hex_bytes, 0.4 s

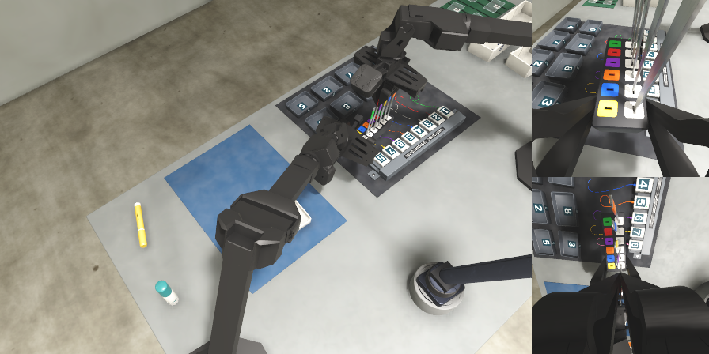R 201 676 629, -8 100 -2, 71 4 -70, 1. L 179 800 629, 51 67 54, 71 3 -71, 45. Camera 888, -6 83 55, 100 7 0

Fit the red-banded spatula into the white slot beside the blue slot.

80E80D8147E2816802FFB8008008008008008007A9
